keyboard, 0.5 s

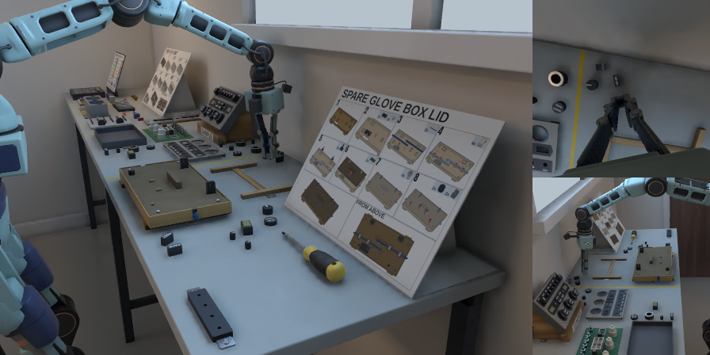R 6 378 1312, 9 99 7, 78 -3 -63, 13. Base. Camera 422, 0 33 94, 100 1 0

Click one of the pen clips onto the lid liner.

> a60 r48 s69 e6 x13
